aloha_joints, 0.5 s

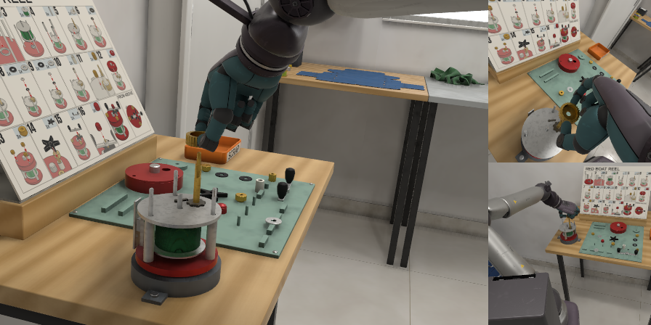R joints -55 39 -80 93 10 50 76, 575 -94 157, 31 2 -95, 7 -100 0, 18, tips 17 24 107, 17 68 108, 6 45 63, -10 42 56, -22 42 50. Torso joints 521. Base. Camera 588 554 339, -10 -95 -29, -99 8 8
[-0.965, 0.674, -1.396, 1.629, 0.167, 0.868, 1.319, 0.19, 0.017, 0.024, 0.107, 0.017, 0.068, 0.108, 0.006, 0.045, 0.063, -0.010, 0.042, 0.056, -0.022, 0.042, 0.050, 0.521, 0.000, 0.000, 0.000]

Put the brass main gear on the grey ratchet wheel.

[-0.974, 0.685, -1.396, 1.626, 0.169, 0.874, 1.333, 0.03, 0.017, 0.027, 0.105, 0.018, 0.064, 0.106, 0.006, 0.045, 0.063, -0.010, 0.042, 0.056, -0.022, 0.042, 0.050, 0.521, 0.000, 0.000, 0.000]
